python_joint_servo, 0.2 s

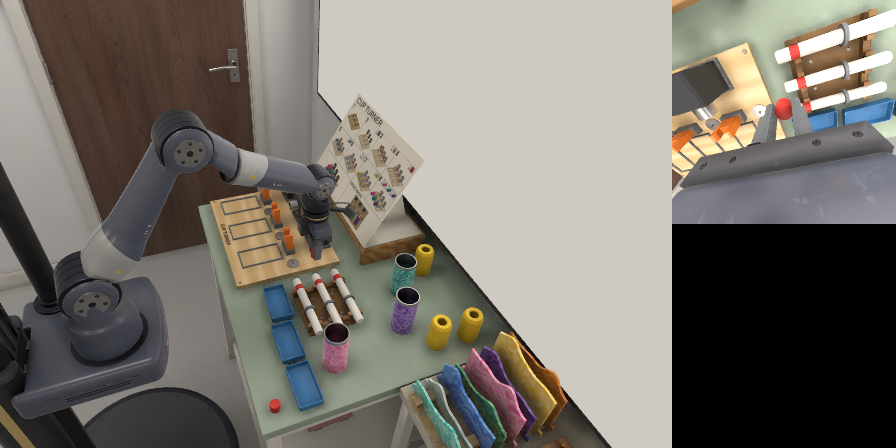R joints -7 45 72 -1 63 8, 580 64 116, -1 -1 -100, -1 -100 1, 23. Torso joints 538. Base. Camera 260 -776 977, 31 70 -65, 93 -37 5
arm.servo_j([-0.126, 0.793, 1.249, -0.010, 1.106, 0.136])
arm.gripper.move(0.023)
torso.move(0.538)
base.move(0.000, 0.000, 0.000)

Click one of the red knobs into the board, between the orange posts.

arm.servo_j([-0.225, 0.790, 1.230, -0.004, 1.128, 0.232])
arm.gripper.move(0.000)
